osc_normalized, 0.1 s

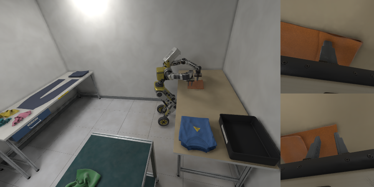R 359 -200 857, 0 0 -100, -98 21 0, 36. L 527 -9 825, 0 0 -100, 98 -21 0, 0. Base. Camera -172 -1970 1913, -11 84 -54, 99 5 -13

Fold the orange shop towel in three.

[0.000, 0.000, 0.000, 0.000, 0.000, 0.000, 0.35, -0.013, 0.017, -0.001, 0.000, 0.000, 0.000, 1.00, 0.000, 0.000, 0.000]
